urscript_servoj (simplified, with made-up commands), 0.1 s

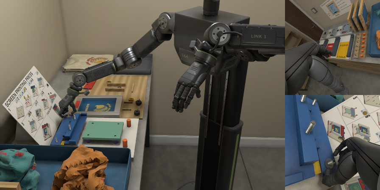R joints 12 43 -2 61 59 -45 -26, 507 -513 64, 0 0 -100, 100 0 0, 21, tips 14 15 91, 14 62 92, 5 36 56, -9 34 49, -19 35 45. L joints 144 65 -128 115 87 -67 49, 502 285 492, 0 0 -100, -100 0 0, 81, tips 13 10 103, 18 -89 104, 3 -90 105, -11 -90 102, -24 -88 86. Torso joints 922. Base. Camera 1125 819 962, -57 -67 -48, -76 65 -2
right: servoj([0.2152, 0.7470, -0.0383, 1.0568, 1.0309, -0.7816, -0.4594])
right: rq_move(188)
right: set_thumb([0.014, 0.015, 0.091])
right: set_index([0.014, 0.062, 0.092])
right: set_middle([0.005, 0.036, 0.056])
right: set_ring([-0.009, 0.034, 0.049])
right: set_little([-0.019, 0.035, 0.045])
left: servoj([2.5100, 1.1342, -2.2292, 2.0119, 1.5146, -1.1668, 0.8487])
left: rq_move(0)
left: set_thumb([0.013, 0.010, 0.103])
left: set_index([0.018, -0.089, 0.104])
left: set_middle([0.003, -0.090, 0.105])
left: set_ring([-0.011, -0.090, 0.102])
left: set_little([-0.024, -0.088, 0.086])
set_torso([0.922])
set_base([0.000, 0.000, 0.0000])

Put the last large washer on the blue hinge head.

right: servoj([0.1840, 0.7885, -0.0196, 1.1570, 1.0145, -0.8349, -0.3812])
right: rq_move(176)
right: set_thumb([0.013, 0.013, 0.090])
right: set_index([0.013, 0.066, 0.091])
right: set_middle([0.005, 0.036, 0.061])
right: set_ring([-0.009, 0.034, 0.052])
right: set_little([-0.018, 0.034, 0.049])
set_base([0.000, 0.000, -0.0002])
